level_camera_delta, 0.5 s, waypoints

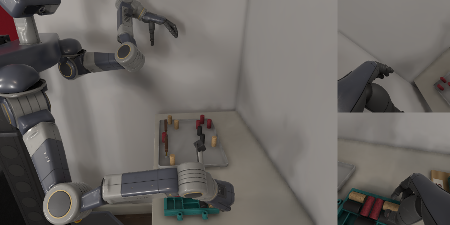R 124 557 534, -16 81 56, 98 18 2, 13, tips 15 27 125, 15 67 126, 6 43 71, -10 39 64, -21 39 58. L -27 183 1130, 31 95 10, -95 30 8, 96, tips 15 12 123, 21 -106 124, 4 -106 125, -13 -107 122, -28 -104 102. Base. Camera 1471, -1 45 89, 100 2 0

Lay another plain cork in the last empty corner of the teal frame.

R521469601505500494503t500498500i500502500m500500502r500501503l500500501 L500500500 B500500500
